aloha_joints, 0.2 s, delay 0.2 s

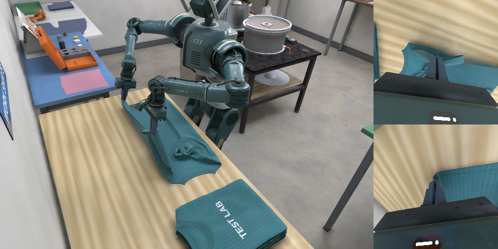R joints 83 56 -110 116 -120 63 -18, 427 -238 873, 24 -1 -97, -97 4 -24, 5. L joints 99 61 -100 112 86 -81 53, 455 279 1017, 15 1 -99, 4 -100 0, 4. Torso joints 443. Base. Camera 783 1136 1751, -39 -69 -61, -88 48 2
[1.721, 1.073, -1.741, 1.947, 1.500, -1.415, 0.919, 0.03, 1.455, 0.979, -1.929, 2.022, -2.090, 1.106, -0.317, 0.04, 0.443, 0.000, 0.000, 0.000]

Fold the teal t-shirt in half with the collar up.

[1.716, 1.111, -1.737, 1.887, 1.505, -1.414, 0.841, 0.06, 1.468, 0.866, -1.926, 1.942, -2.050, 1.107, -0.314, 0.06, 0.444, -0.014, -0.016, -0.020]
